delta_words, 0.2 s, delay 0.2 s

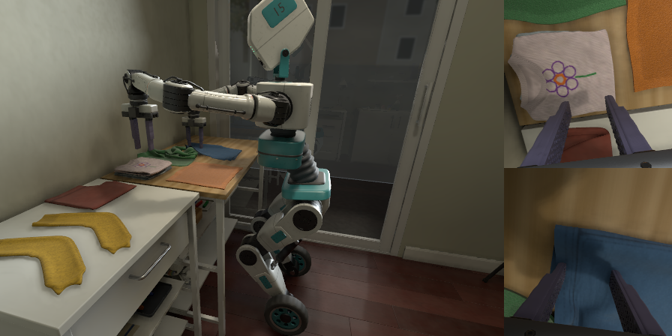R -320 385 1417, 1 100 0, 97 -1 -24, 63. L -427 274 975, 1 100 0, 97 -1 -24, 50. Base. Camera 1163, 1 34 94, 100 -3 0

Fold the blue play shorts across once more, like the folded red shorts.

R right 4 down 4 tipright 1 close 15 L right 0 B500500500
